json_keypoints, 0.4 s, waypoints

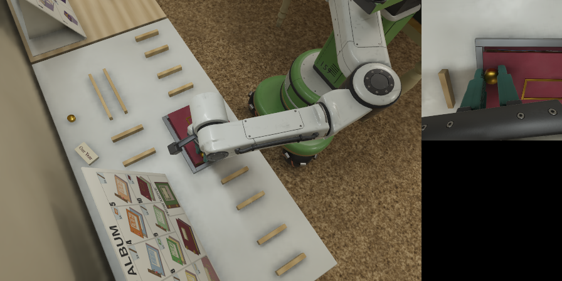R 792 191 50, 0 -1 -100, 19 -98 1, 22. Base. Camera 966 440 773, -26 -34 -90, -87 50 6
{"arm": {"points": [792.7, 192.2, 170.4, 788.4, 212.0, 50.2, 796.5, 170.7, 50.5]}, "base": [0.0, 0.0, 0.000]}

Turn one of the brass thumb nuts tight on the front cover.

{"arm": {"points": [792.9, 192.3, 170.0, 787.5, 219.5, 49.8, 797.7, 163.5, 50.2]}, "base": [0.2, 0.0, 0.000]}
